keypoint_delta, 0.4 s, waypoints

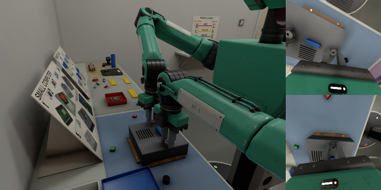R 43 364 579, 0 100 -1, 83 1 56, 23. L 88 365 450, 0 100 0, 56 0 -83, 22. Base. Camera 430, 1 40 92, 100 -1 0

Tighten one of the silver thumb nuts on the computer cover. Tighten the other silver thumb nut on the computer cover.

R500499500479500486522500515 L502500500515500478485500521 B500500499
